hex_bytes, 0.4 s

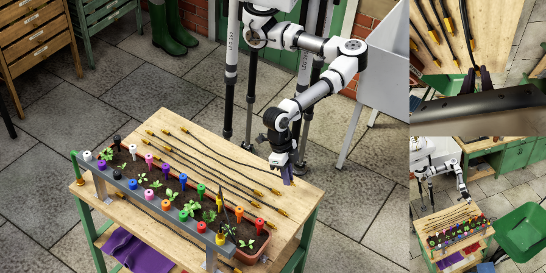R 252 1282 1049, 22 94 -25, 49 11 86, 14. Base. Camera 2199, -1 72 70, 100 1 0

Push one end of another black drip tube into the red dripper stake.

72B51F62A900C03445FFF800800800
